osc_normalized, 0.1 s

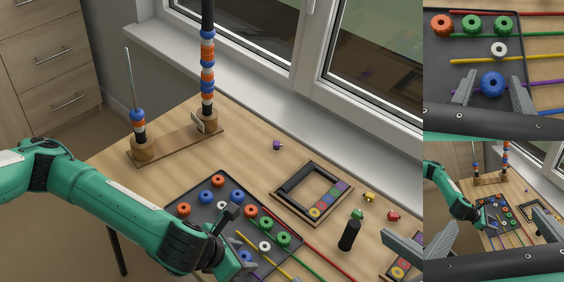R 434 -221 393, 43 79 -44, 90 -40 16, 110. L 548 -20 24, 63 -22 -74, -33 -94 0, 48. Base. Camera 160 -249 817, 54 45 -71, 65 -76 1

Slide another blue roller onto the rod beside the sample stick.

[0.000, 0.000, 0.000, 0.000, 0.000, 0.000, -1.00, 0.000, 0.000, 0.000, 0.000, 0.000, 0.000, 0.85, 0.000, 0.000, 0.000]
